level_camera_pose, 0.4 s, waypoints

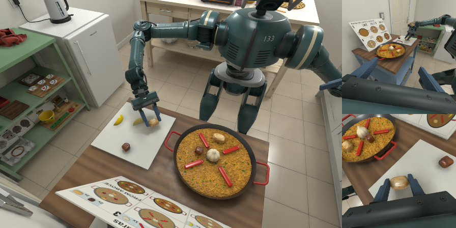R -83 606 481, 35 74 -57, -86 1 -51, 47. L 572 429 452, -94 31 -10, -3 22 98, 110. Base. Camera 664, -1 76 65, 100 1 0
R479652370535574443414501449047 L643607363406531490497522598110 B500500500

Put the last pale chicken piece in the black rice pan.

R481646368535574443414501449044
